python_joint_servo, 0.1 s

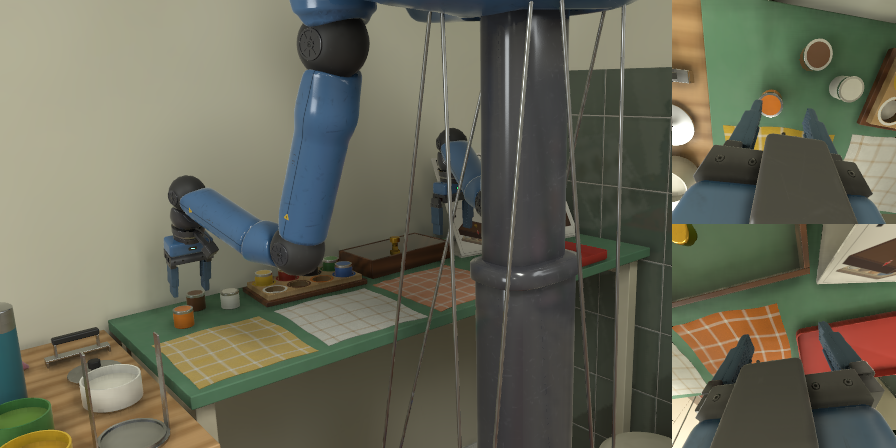R joints 23 14 102 0 -115 -23, 472 -384 110, 1 0 -100, 0 -100 0, 94. L joints 16 12 98 5 -96 -17, 542 327 86, 25 -2 -97, -4 -100 1, 60. Torso joints 770. Base. Camera -848 817 537, 82 -52 -22, -54 -84 -6
right.servo_j([0.405, 0.238, 1.777, -0.001, -2.007, -0.405])
right.gripper.move(0.094)
left.servo_j([0.276, 0.207, 1.718, 0.087, -1.682, -0.295])
left.gripper.move(0.060)
torso.move(0.770)
base.move(0.000, 0.000, 0.000)

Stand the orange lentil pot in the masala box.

left.servo_j([0.318, 0.207, 1.645, 0.092, -1.611, -0.341])
